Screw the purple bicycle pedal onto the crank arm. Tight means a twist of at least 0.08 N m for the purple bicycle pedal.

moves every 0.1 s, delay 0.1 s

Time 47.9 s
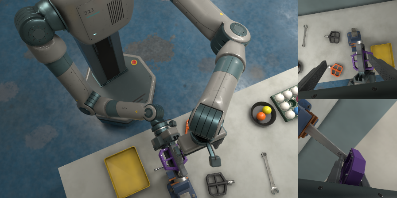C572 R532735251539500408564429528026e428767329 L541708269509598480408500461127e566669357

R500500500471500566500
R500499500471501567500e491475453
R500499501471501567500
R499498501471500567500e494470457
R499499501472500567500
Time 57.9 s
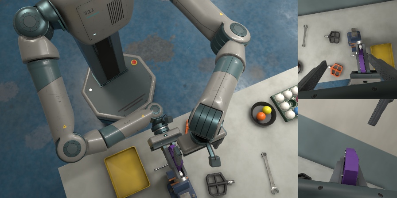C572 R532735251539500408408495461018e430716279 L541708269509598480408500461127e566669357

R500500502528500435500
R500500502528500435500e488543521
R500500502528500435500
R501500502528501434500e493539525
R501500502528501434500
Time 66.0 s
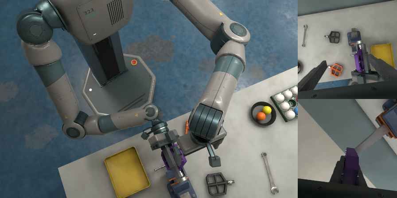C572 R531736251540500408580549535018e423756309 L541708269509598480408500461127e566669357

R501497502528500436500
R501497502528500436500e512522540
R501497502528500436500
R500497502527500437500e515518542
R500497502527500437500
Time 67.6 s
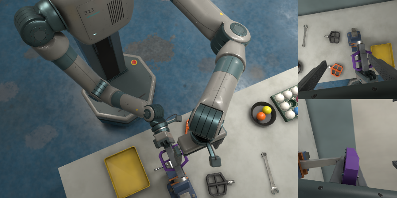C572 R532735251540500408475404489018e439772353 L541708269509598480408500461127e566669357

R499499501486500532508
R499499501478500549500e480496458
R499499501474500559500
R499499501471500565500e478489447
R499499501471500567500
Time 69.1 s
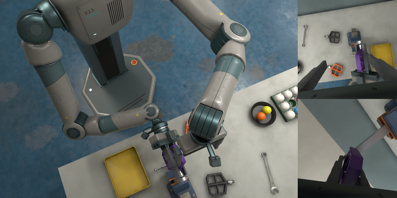C572 R532735251539499408552582522026e423749300 L541708269509598480408500461127e566669357

R500499501471500568500e504462467
R500499501471500568500
R500498501471500567500e509460471
R499499501471500567500
R499499501470500567500
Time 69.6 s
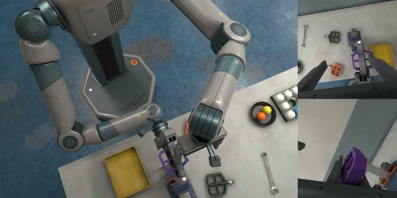C572 R532735251540500408457588481026e424733287 L541708269509598480408500461127e566669357

R499499501470500568500e514457477
R500498500470501568500
R500498500471501568500
R500498501471501567500e520455485
R499499501473501564500
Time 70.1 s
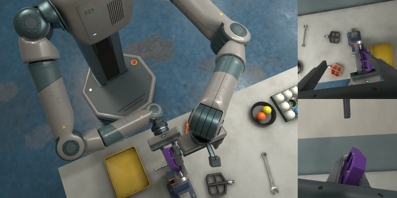C572 R532735251539499408409487461026e431715278 L541708269509598480408500461127e566669357

R499498501481500545500
R500499501490500524500
hold
hold
R499499501
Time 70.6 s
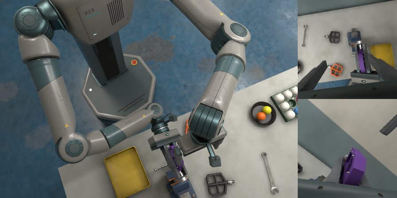C572 R532735251540499408422447467026e434707276 L541708269509598480408500461127e566669357

hold
R499499501504500492474
R500499501510500477500
R500499501518500460500
R500499501524500446500e486537511
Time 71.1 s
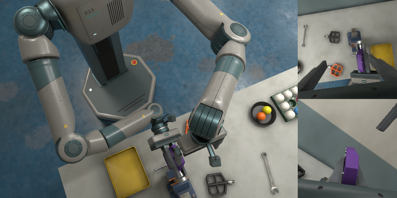C572 R532735251540500408413468462018e432711277 L541708269509598480408500461127e566669357

R500499501528500437500
R500499501529500433500e486543518
R500499501530500432500
R500499502530500432500e489542523
R500499502529500432500
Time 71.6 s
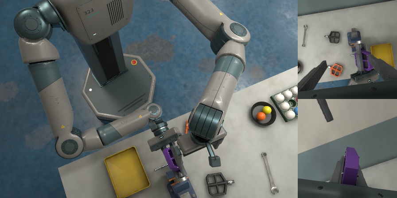C572 R532735251540500408431566470018e425729285 L541708269509598480408500461127e566669357

R501499502529500433500e493539526
R501499502529500432500
R501499502530500432500e497537530
R501499502530500432500
R501499502529500432500e500534534
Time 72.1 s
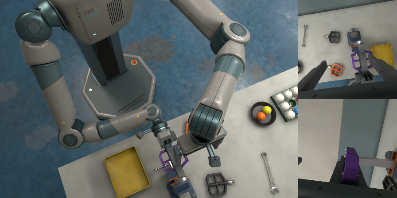C572 R532735251539500408523597510018e422746297 L541708269509598480408500461127e566669357

R501498502529500432500
R501498502529500432500e504531537
R501498502529500432500
R501498502529500432500e509528540
R501498502529500432500
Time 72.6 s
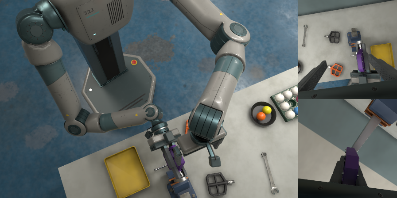C572 R532735251540500408589523538018e424759313 L541708269509598480408500461127e566669357

R501498502529500432500e513523544
R500498502530500432500
R500498502530500432500e517518546
R500498502529500432500
R500498502529500433500e522513548
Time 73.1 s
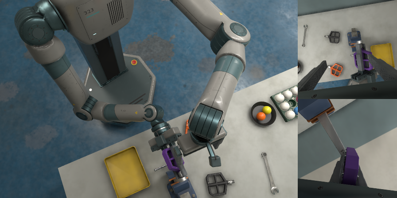C572 R532735251539500408559424526018e429769332 L541708269509598480408500461127e566669357

R500498502529500433500
R500498501530500432500e527507550
R500499501524500444500
R500499501515500465500
hold
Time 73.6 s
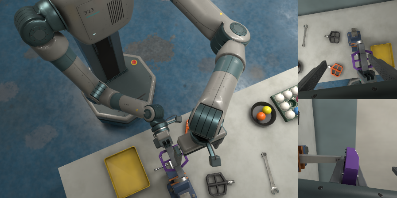C572 R532735251539500408478403491018e439772351 L541708269509598480408500461127e566669357

hold
hold
hold
R499499501493500515510
R500499501486500532508e487498473
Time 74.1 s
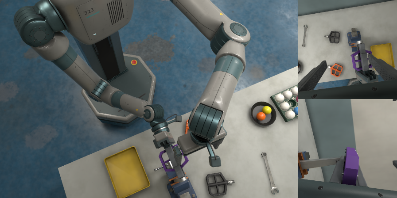C572 R532735251539500408478403491022e439772352 L541708269509598480408500461127e566669357

R499498501478500548500e480496459
R499498501474500558500
R498499501472500563500e479489449
R499499501472500565500
R499499500472500565500e483482449
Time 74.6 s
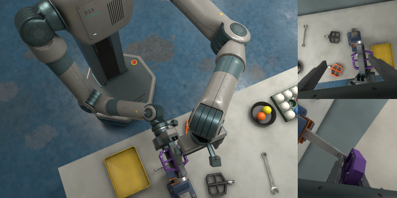C572 R532735251539499408556421525026e430769334 L541708269509598480408500461127e566669357

R500499500472500565500
R500499500471500566500e488477452
R499499501471500566500
R499499501471501566500e492473455
R499499501472501565500
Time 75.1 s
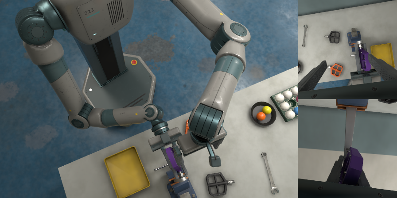C572 R532735251540499408591515539026e424760314 L541708269509598480408500461127e566669357

R500499500472500566500e497469459
R500499500472500566500
R499498501472500566500e500467463
R499499501471500565500
R499499501471500565500e504464466
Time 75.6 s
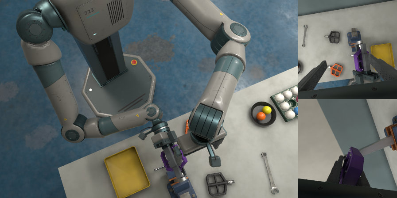C572 R532735251540500408533594514026e422747298 L541708269509598480408500461127e566669357

R500499501471500566500
R500498501472501566500
R500499501472501566500e510461474
R500499501472501566500
R500499501471500566500
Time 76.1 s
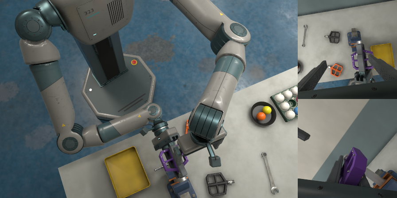C572 R532735251539500408440576474026e425731286 L541708269509598480408500461127e566669357

R500499501472500565500e513459479
R499499500472500565500
R499498500472500566500
R499498501473501562500e519457486
R500498501481501544500
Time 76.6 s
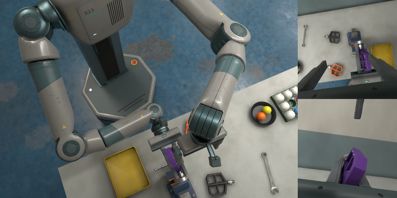C572 R532735251540499408410481461026e431714278 L541708269509598480408500461127e566669357

R500499501490500523500
hold
R499499501500500502500
hold
hold
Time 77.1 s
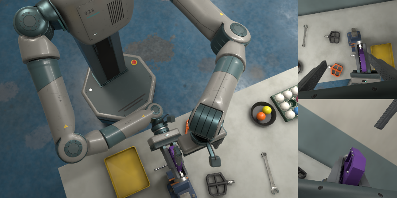C572 R532735251539500408416460464026e433709277 L541708269509598480408500461127e566669357

R501499502507500485474
R501499502514500468500
R500500501521500452500
R500500501525500442500e486540515
R500500501527500437500
